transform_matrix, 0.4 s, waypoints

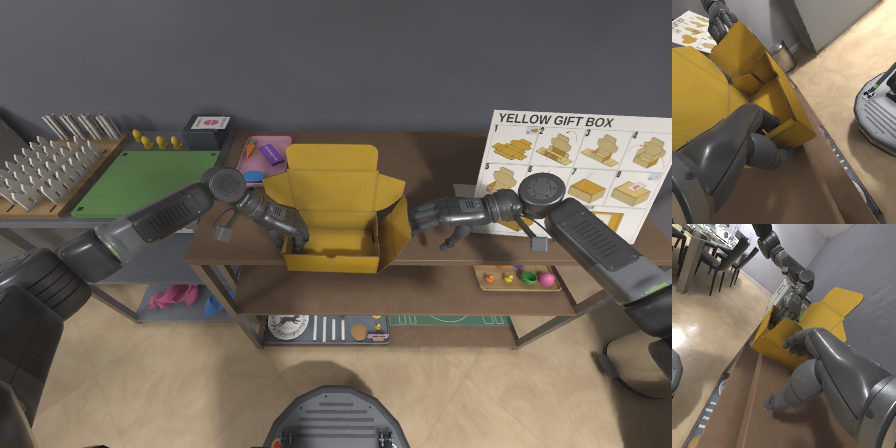R 443 -202 903, 3 41 -91, 7 91 41, 85, tips 15 -4 124, 21 97 125, 3 96 125, -13 98 122, -28 97 106. L 458 116 845, 0 0 -100, 1 100 0, 6, tips 15 -38 124, 21 -58 125, 4 -60 124, -12 -60 121, -27 -60 109. Base. Head 0 49. Camera 83 -1 1395, 63 0 -77, 1 -100 0
right matrix: -0.997 0.072 0.030 0.443 0.078 0.911 0.406 -0.202 0.002 0.407 -0.913 0.903; gripper: 0.085; thumb: 0.015 -0.004 0.124; index: 0.021 0.097 0.125; middle: 0.003 0.096 0.125; ring: -0.013 0.098 0.122; little: -0.028 0.097 0.106
left matrix: -1.000 0.007 0.001 0.458 0.007 1.000 -0.002 0.116 -0.001 -0.002 -1.000 0.845; gripper: 0.006; thumb: 0.015 -0.038 0.124; index: 0.021 -0.058 0.125; middle: 0.004 -0.060 0.124; ring: -0.012 -0.060 0.121; little: -0.027 -0.060 0.109
base: 0.000 0.000 0.000
head: 0.006 0.854

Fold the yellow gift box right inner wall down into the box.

right matrix: -0.997 0.071 0.031 0.445 0.077 0.904 0.420 -0.152 0.002 0.421 -0.907 0.905; index: 0.021 0.097 0.126; middle: 0.003 0.097 0.125; ring: -0.013 0.097 0.122; little: -0.028 0.098 0.106
left matrix: -1.000 0.009 -0.006 0.456 0.009 1.000 -0.004 0.116 0.006 -0.004 -1.000 0.842; gripper: 0.000; thumb: 0.016 -0.046 0.120; index: 0.021 -0.053 0.123; middle: 0.004 -0.059 0.124; ring: -0.012 -0.058 0.120; little: -0.027 -0.059 0.109
head: 0.004 0.852
